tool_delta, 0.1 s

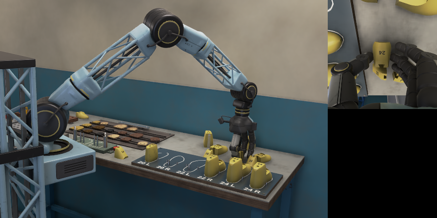R 335 560 1589, 1 100 0, 55 -1 84, 37, tips 0 -33 176, 30 38 178, 0 28 178, -30 37 178. Base. Camera 594, 1 23 97, 100 -3 0

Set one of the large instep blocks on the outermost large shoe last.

R497496459500500504485t500506499i500500500m500491498r500499500
